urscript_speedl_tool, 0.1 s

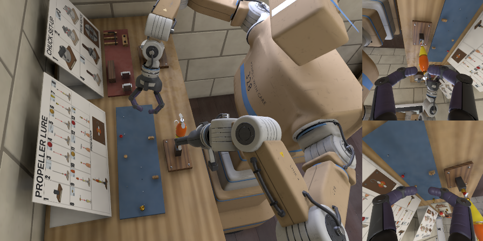R -68 832 565, -11 88 -46, 97 -2 -25, 21, tips 0 -19 130, 0 19 131. L 85 696 392, -21 87 45, -94 -5 -34, 19, tips 0 18 130, 0 -17 131. Base. Camera 944, 6 84 54, 100 -8 0

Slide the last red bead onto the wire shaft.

speedl(in_tool([-0.063, -0.129, 0.181, 0.11, 0.03, 0.20]), a=5) # right
rq_move(213) # right
set_thumb([0.000, 0.000, 0.000]) # right
set_index([0.000, 0.000, 0.000]) # right
speedl(in_tool([0.219, -0.021, -0.058, 0.01, -0.02, -0.20]), a=5) # left
rq_move(217) # left
set_thumb([0.000, 0.000, 0.000]) # left
set_index([0.000, 0.000, 0.000]) # left
set_base([0.000, 0.000, 0.00])
